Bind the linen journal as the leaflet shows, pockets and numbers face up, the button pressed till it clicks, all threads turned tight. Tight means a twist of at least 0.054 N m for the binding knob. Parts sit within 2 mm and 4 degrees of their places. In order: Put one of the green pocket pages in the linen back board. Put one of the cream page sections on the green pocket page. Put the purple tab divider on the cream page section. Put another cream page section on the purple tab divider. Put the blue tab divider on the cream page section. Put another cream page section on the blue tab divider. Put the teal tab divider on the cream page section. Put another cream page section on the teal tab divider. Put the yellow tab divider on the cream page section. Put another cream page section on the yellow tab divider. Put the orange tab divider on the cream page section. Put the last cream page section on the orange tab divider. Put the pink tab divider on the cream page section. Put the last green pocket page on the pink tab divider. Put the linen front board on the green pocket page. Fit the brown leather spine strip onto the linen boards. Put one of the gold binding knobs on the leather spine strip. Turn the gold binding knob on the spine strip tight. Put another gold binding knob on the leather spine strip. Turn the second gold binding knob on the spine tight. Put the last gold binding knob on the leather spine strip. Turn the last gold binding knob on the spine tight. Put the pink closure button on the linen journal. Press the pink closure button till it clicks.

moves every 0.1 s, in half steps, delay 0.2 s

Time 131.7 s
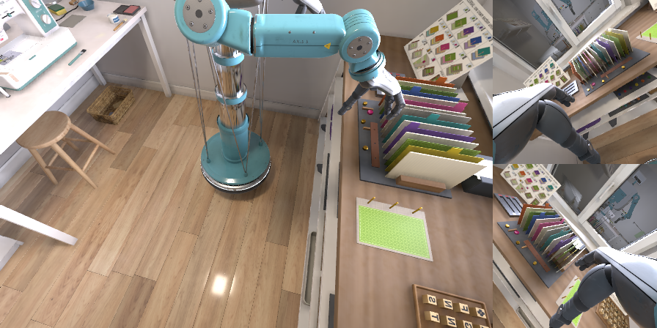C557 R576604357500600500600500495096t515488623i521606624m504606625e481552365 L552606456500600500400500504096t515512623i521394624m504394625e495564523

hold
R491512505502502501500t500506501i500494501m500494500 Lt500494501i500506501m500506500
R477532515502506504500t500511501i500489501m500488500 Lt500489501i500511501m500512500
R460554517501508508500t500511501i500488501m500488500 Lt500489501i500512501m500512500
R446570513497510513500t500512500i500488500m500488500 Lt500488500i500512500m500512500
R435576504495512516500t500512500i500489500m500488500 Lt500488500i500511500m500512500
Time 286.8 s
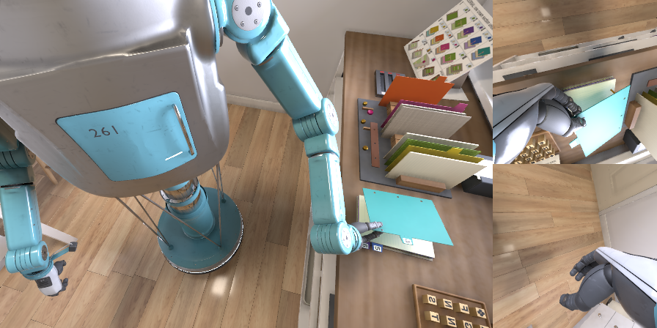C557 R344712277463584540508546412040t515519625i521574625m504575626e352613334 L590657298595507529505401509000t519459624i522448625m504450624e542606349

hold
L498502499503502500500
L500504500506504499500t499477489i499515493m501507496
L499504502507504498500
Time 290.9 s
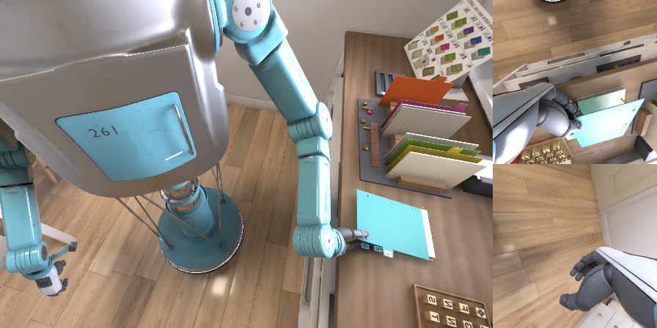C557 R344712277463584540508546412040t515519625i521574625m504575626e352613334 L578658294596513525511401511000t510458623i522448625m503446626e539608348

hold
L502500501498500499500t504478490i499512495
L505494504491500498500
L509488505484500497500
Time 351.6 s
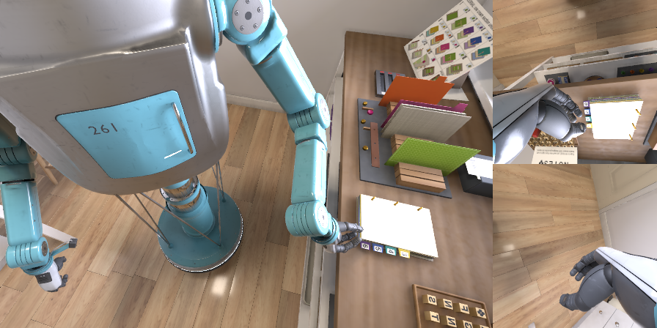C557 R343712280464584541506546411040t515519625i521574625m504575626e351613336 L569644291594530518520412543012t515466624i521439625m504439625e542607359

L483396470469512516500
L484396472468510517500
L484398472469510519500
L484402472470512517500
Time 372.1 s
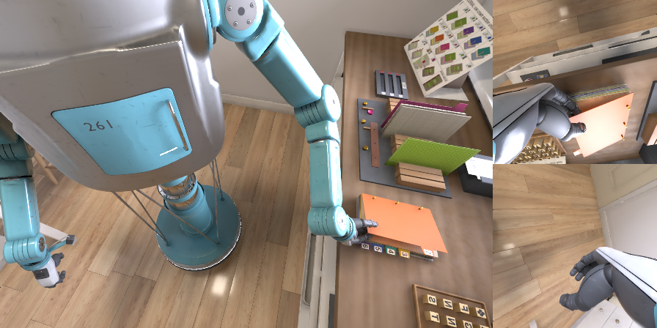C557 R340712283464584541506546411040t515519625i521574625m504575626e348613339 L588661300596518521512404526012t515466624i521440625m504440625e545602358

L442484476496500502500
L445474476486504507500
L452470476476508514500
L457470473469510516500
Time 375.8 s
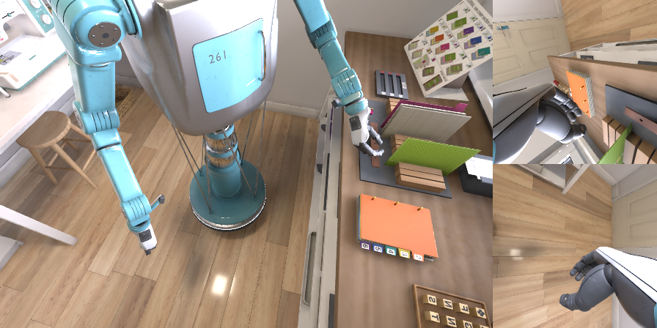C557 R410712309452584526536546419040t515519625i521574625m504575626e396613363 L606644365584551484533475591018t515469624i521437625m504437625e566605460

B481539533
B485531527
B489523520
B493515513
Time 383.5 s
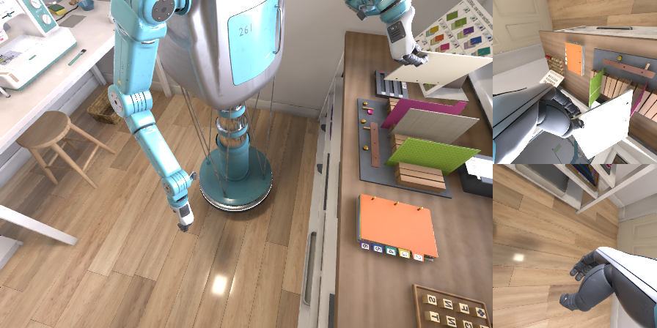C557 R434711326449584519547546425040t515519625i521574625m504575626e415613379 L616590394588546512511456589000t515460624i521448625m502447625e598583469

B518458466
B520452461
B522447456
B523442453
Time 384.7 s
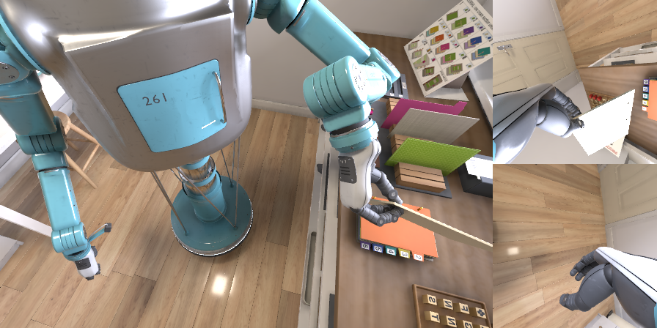C557 R360712286460584537515546412040t515519625i521574625m504575626e360613342 L554590278586546477544456578000t515460624i521448625m506447625e564583351

B514469474
B511477481
B507485488
B502494494
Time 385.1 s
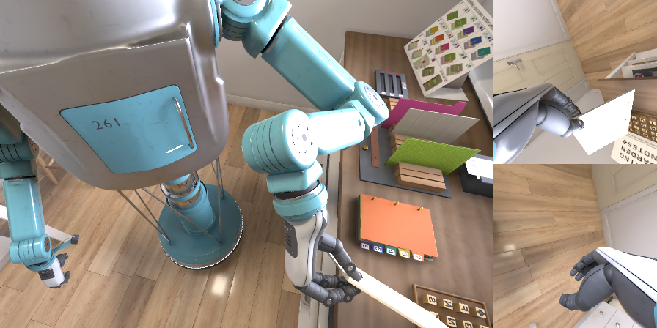C557 R342712282464584541507546411040t515519625i521574625m504575626e350613339 L534590257584546470551456574000t515460624i521448625m506447625e554583333

hold
Lt504471486
hold
hold
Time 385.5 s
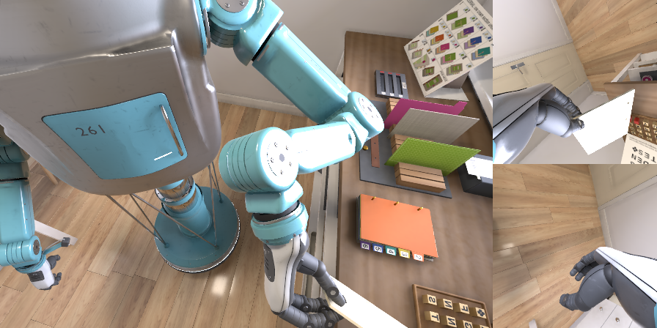C557 R337712282465584542505546411040t515519625i521574625m504575626e346613338 L529590252583546468553456573000t515460624i521448625m506447625e550583327

hold
hold
L512520510507498495500
L525542520513496490500
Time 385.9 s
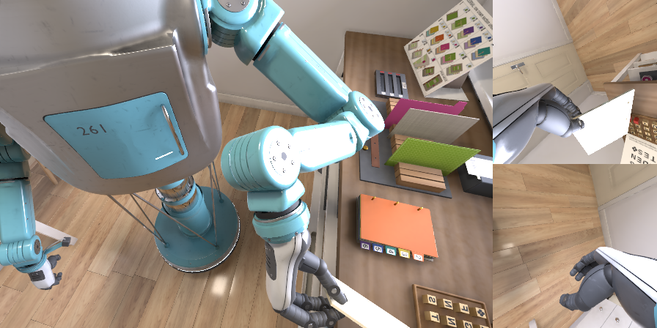C557 R337712282465584542505546411040t515519625i521574625m504575626e347613338 L529590252583546468553456573000t515460624i521448625m507447625e550583327

L537560533520494488500
L545572539524494486500
L548578542525494485500
L548580542527492483500
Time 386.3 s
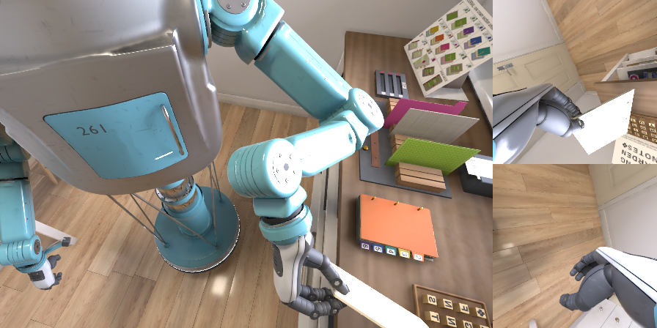C557 R337712282465584542505546411040t515519625i521574625m504575626e347613338 L534598257586544474548447570000t515460624i521448625m507447625e552584332

L548580542527492483500
L548580542527492483500
L550578543527492483500t505471486m498512493
L551578542525494485500
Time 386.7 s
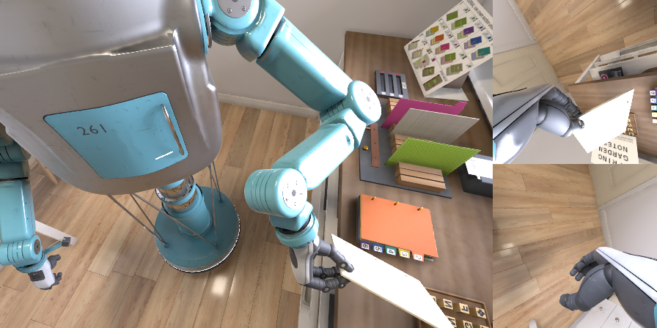C557 R337712282465584542505546411040t515519625i521574625m504575626e347613338 L547617267593536488536427558000t515460624i521448625m507447625e554586341

L551580542525494485500
L550580543528492484500m502508496
L548580542528492484500
L550578540525494485500
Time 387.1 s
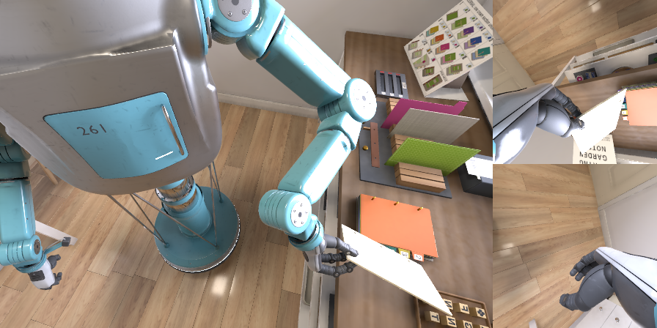C557 R337712282464584542505546411040t515519625i521574625m504575626e347613338 L557632276596527498525415546000t515461624i521448625m502449624e554588344

L551578542525494485500
L551574542525494485500
L543558533520494488500
L532540524513496490500
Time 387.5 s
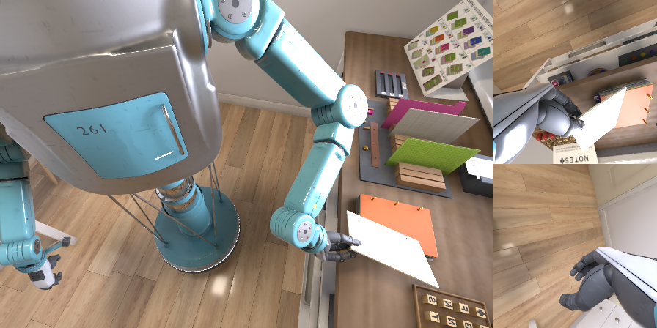C557 R337712282464584542505546411040t515519625i521574625m504575626e347613338 L569651287599513509510404526000t516461624i521448625m503448624e550593345

L518520512507498495500
hold
Lt503470485
hold
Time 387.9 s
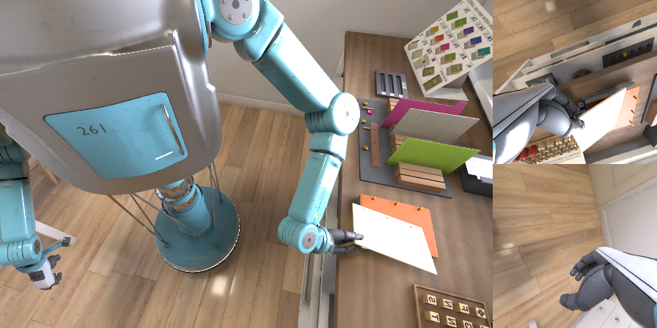C557 R337712282464584542505546411040t515519625i521574625m504575626e347613338 L575658291599506512504402517000t516460624i521448625m503448624e548595344

L500500500
hold
hold
L502502501
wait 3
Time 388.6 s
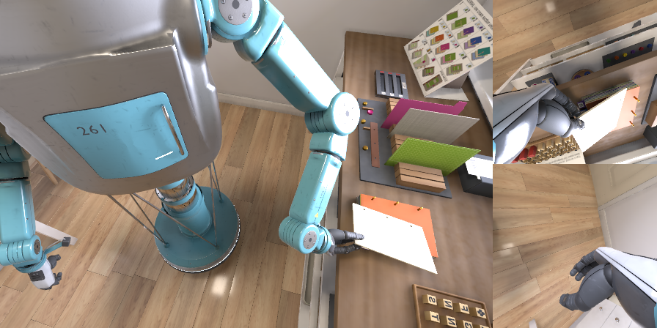C557 R337712282464584542505546411040t515519625i521574625m504575626e347613338 L575658291599506512504402517000t515460624i521448625m503448624e548595344

L514492509504496495500
L527486517506490489500
L538482523507488488500
L544482525506488489500
L545490527504492493500
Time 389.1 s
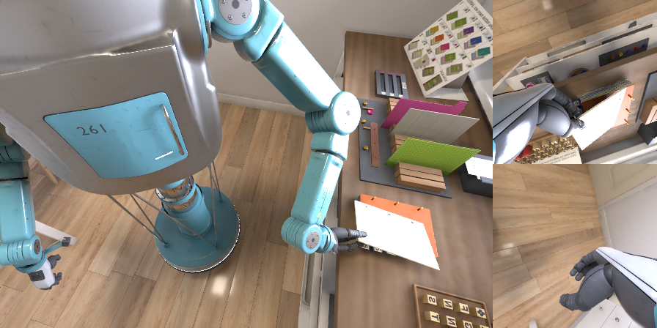C557 R337712282464584542505546411040t515519625i521574625m504575626e347613338 L578657293599503516500401515000t515460624i521448625m503448624e549595344

L541502526502496494500
L525516517
L509524508
L502518501t502470485
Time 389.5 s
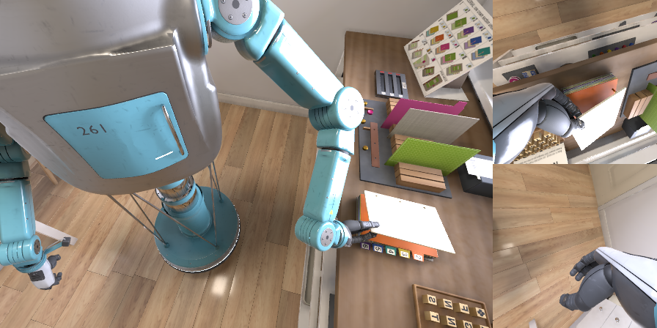C557 R337712282464584542505546411040t515519625i521574625m504575626e347613338 L588655300597496522493401512000t515460624i521448625m503448624e550593346

hold
hold
hold
L497506500500500497500
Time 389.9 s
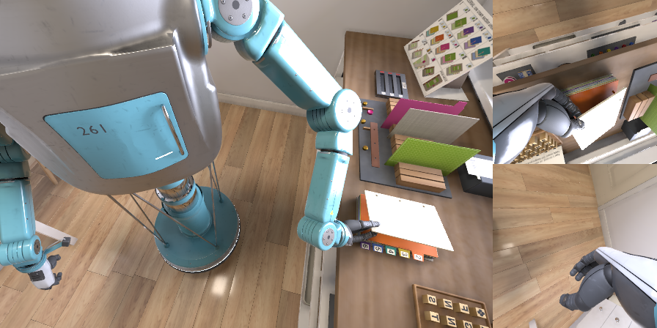C557 R337712282464584542505546411040t515519625i521574625m504575626e347613338 L589658300597496522493401512000t515460624i521448625m503448624e550594346

L497510500499500494500
L497508500498500496500
L499504502497500497500
L500502500496500499500
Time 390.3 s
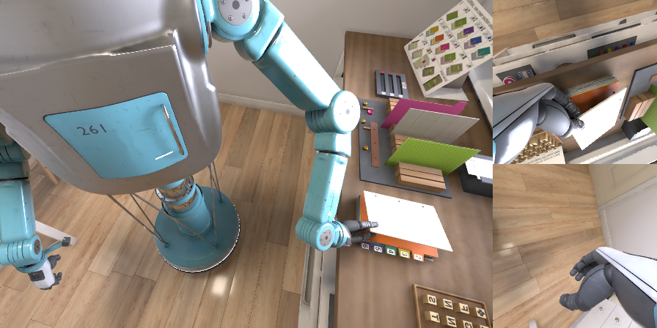C557 R337712282464584542505546411040t515519625i521574625m504575626e347613338 L588659300597494522491401512000t515460624i521448625m503448624e549595345

L500500500494500501500
L500498500494500501500
L502498501494500501500
L502500501494500501500
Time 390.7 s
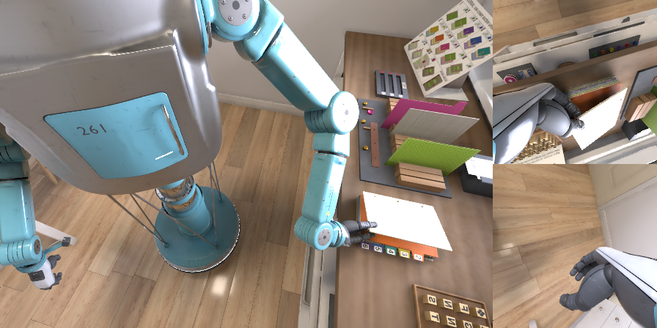C557 R337712282464584542505546411040t515519625i521574625m504575626e347613338 L588660300597495522491402515000t515460624i521448625m503448624e549595346

L499502502496500502500
L497502500496500502500
L499502502496500502500
L500506500495502503500
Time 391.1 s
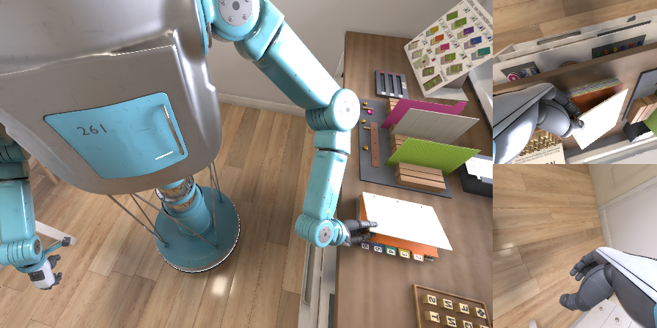C557 R337712282464584542505546411040t515519625i521574625m504575626e347613338 L588660300597496523492402519000t515460624i521448625m503448624e549595347

L502508501495502506500
L502504504496504515500
L500496503495506522500
L500494503494504523500
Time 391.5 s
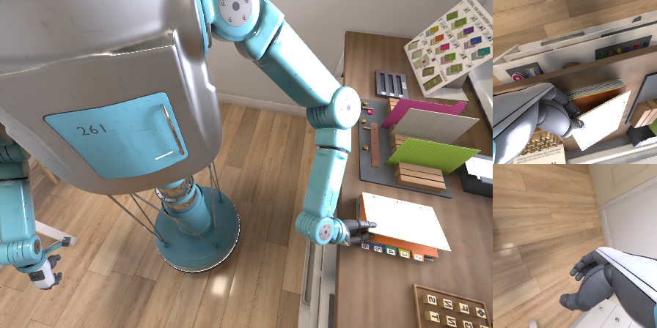C557 R337712282464584542505546411040t515519625i521574625m504575626e347613338 L588662301598502521497403523000t515460624i521448625m503448624e551593350

L500494503495504519500e522472518
L500496500497502510500
L500500500
hold
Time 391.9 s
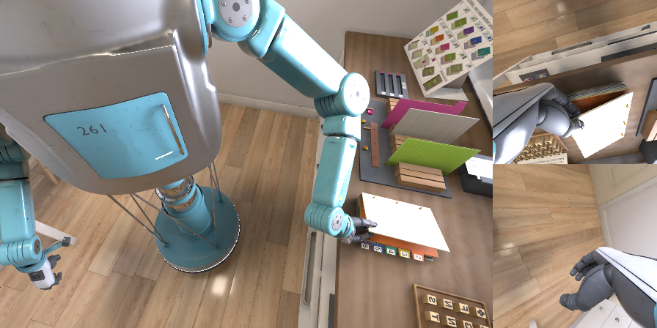C557 R337712282464584542505546411040t515519625i521574625m504575626e347613338 L588661301597516518511404526000t514460624i521448625m503447625e555589353

hold
Lt501477490i499514494m501507497
Lt500492497i500505498m501502499
Lt500501500i500499500m500499500
Lt500501500
Lt500502500i499498500m500498500
Lt500502500i500498500m500498500
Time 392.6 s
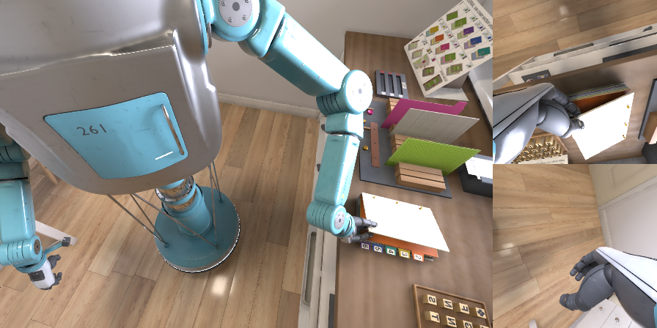C557 R337712282464584542505546411040t515519625i521574625m504575626e347613338 L588661301597518518513404527001t514462624i521446625m503446625e555588353

Lt500504500i500495500m500495500
Lt501504500
Lm501497500
hold
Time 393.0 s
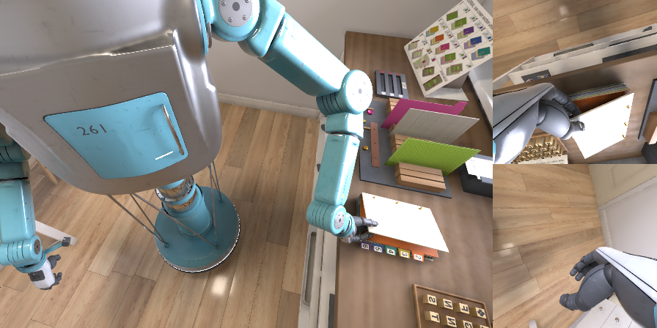C557 R337712282464584542505546411040t515519625i521574625m504575626e347613338 L588661301597518518513404527006t514464624i521443625m503443625e555588353

Li500499500
Lm501500500
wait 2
L483500505
L467498509
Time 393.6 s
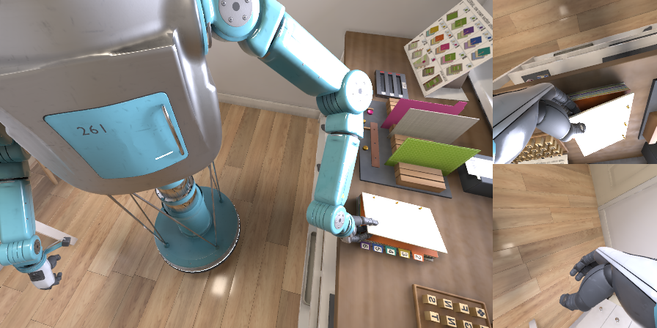C557 R337712282464584542505546411040t515519625i521574625m504575626e347613338 L588661301597518518513404527012t515467624i521440625m504439626e555588353

L457496511
L454496512
L455494507
L462490505
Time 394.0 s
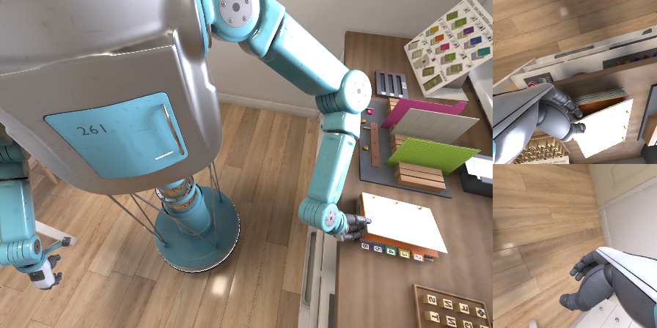C557 R337712282464584542505546411040t515519625i521574625m504575626e347613338 L581660303597518517513405527012t515467624i521440625m505439626e555589355

L477492502
hold
hold
hold
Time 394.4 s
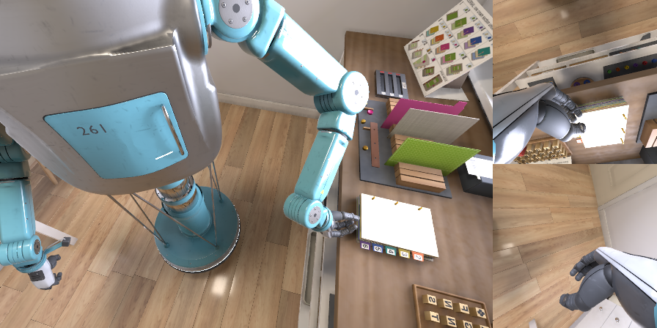C557 R337712282464584542505546411040t515519625i521574625m504575626e347613338 L575659304597518517513405527012t515467624i521440625m505439626e554590355

Le495506506
Le485522519
Le476534527
Le469540529
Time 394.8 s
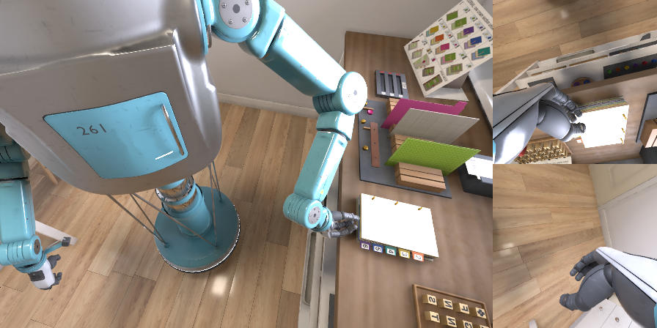C557 R337712282464584542505546411040t515519625i521574625m504575626e347613338 L575659303597518518513405527012t515467624i521440625m505439626e553592357

L498500499e463540529
L498500499500502500500e459542528
L500500500e454542525
Le448544522
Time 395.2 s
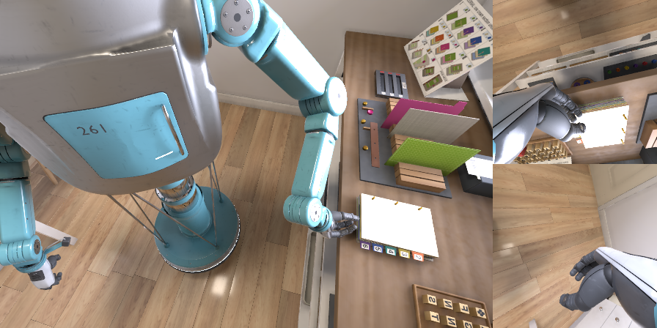C557 R337712282465584542505546411040t515519625i521574625m504575626e347613338 L575659303597518517513405527012t515467624i521440625m505439626e545601363

Le442544517
Le437544513
Le432542507
Le428540503
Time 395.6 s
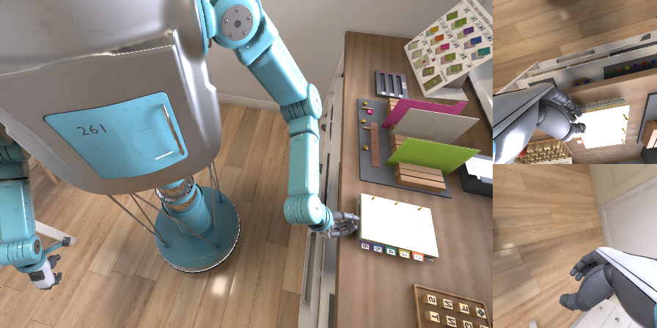C557 R337712282465584542505546411040t515519625i521574625m504575626e347613338 L575659303597518517513405527012t515467624i521440625m505439626e536608366

Le426536496
Le422532491
Le420528484
Le420524478
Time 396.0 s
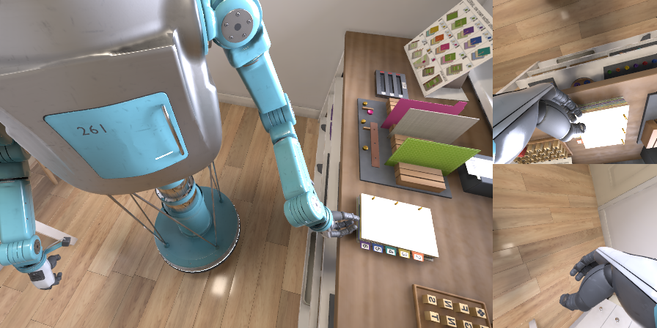C557 R337712282464584542505546411040t515519625i521574625m504575626e347613338 L575659304597518517513405527012t515467624i521440625m505439626e521616367

Le440516479
L500500500
hold
hold
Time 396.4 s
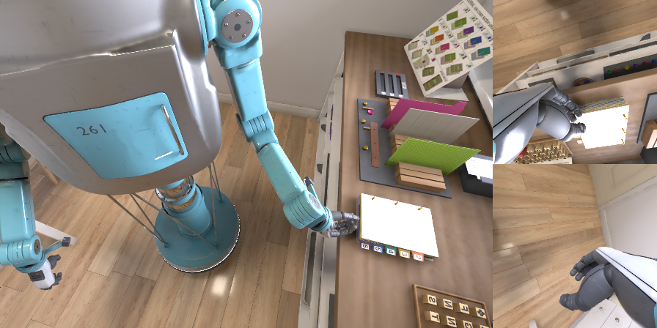C557 R337712282465584542505546411040t515519625i521574625m504575626e347613338 L575659304597518517513405527012t515467624i521440625m505439626e505621363

hold
L506480502492500504500e516496515
L515456507482500509500e532490531
L525440513474502513500e534488541
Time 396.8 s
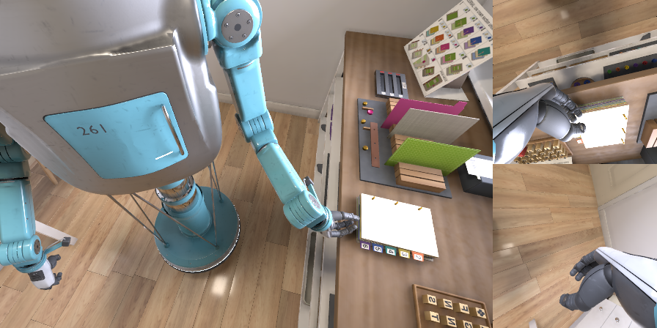C557 R337712282465584542505546411040t515519625i521574625m504575626e347613338 L575657304597519516514405529012t515467624i521440625m505439626e506621364

L536434516467502515500
L548434521466502516500
L555436524466502516500
L559442525466502516500
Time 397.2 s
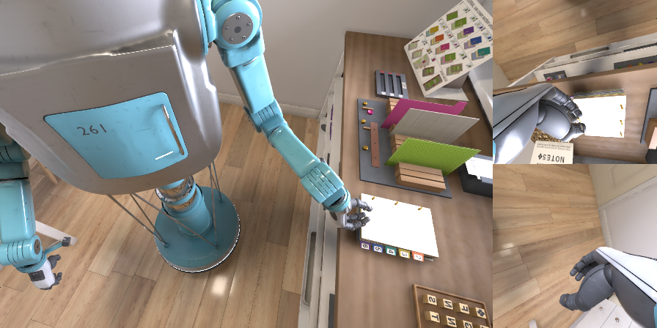C557 R337712282465584542505546411040t515519625i521574625m504575626e347613338 L581646306594531511523414546012t515467624i521440625m505439626e511619371

L564446526466502516500
L565452528466502516500e533480527
L566454530466502516500e529480521
L567456532466504516500e532478518
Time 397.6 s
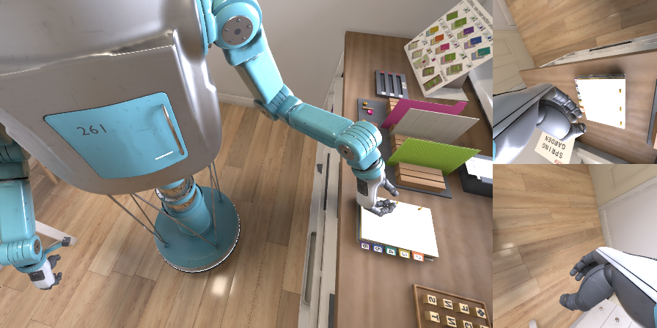C557 R337712282465584542505546411040t515519625i521574625m504575626e347613338 L594634312590544500533432566012t515467624i521440625m505439626e519614379

L568458530467504515500
L570462531467502515500
L568464530467502515500
L555470524471502513500
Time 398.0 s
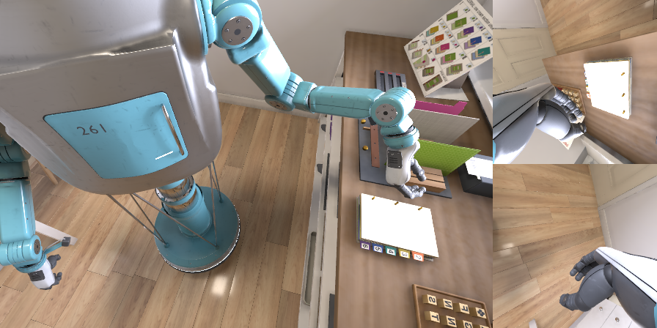C557 R337712282465584542505546411040t515519625i521574625m504575626e347613338 L609625318584552485542455579012t515467624i521440625m505439626e527610383

L540478517478500508500
L522488508489500504500
hold
hold
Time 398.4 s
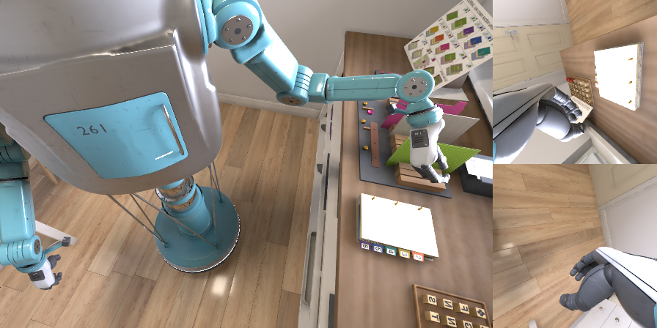C557 R337712282464584542505546411040t515519625i521574625m504575626e347613338 L619619322579555474545475585012t515467624i521440625m505439626e533605383

L499502502
B499501501
B493506511
B483514527
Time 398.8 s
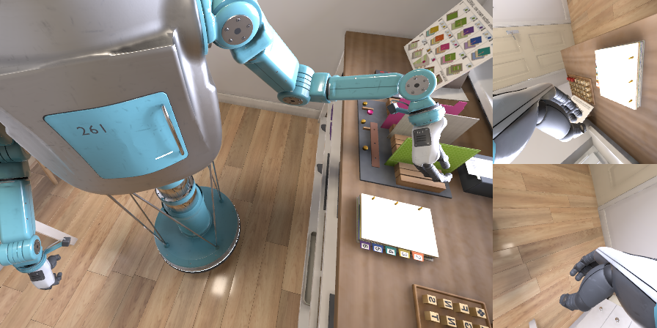C557 R337712282464584542505546411040t515519625i521574625m504575626e347613338 L620619323579555474546475585012t515467624i521440625m505439626e534605383

B472522544
B464528555
B462530558
B465528554
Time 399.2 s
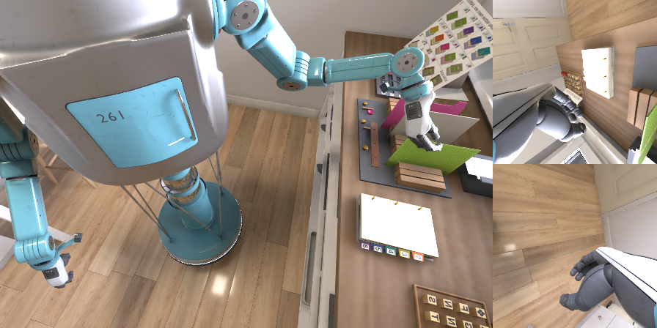C557 R351712284460584537516546413040t515519625i521574625m504575626e354613341 L627619360582555484535475590012t515467624i521440625m505439626e534605409

B472522543
B483513527
hold
hold
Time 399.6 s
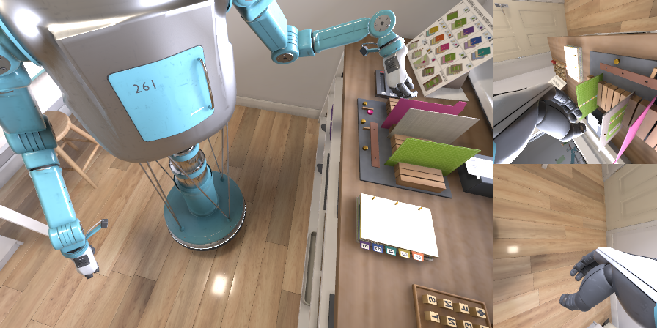C557 R366711290455584531527546415040t515519625i521574625m504575626e360613346 L629619400583555494523475594012t515467624i521440625m505439626e531605435

hold
hold
hold
hold
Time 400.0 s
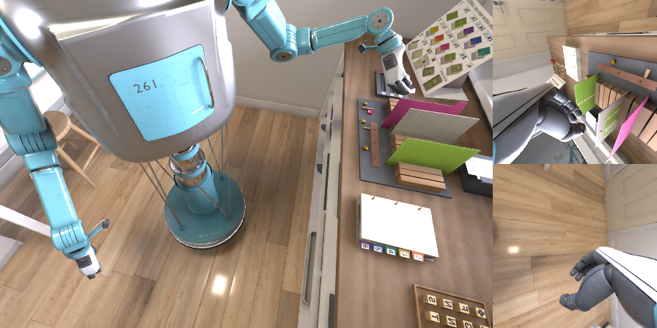C557 R366712289455584531527546416040t515519625i521574625m504575626e361613346 L629619401583555495522475594012t515467624i521440625m505439626e530605437

hold
L515514510492500501500
L534528522483500502500
L549542532476502504500
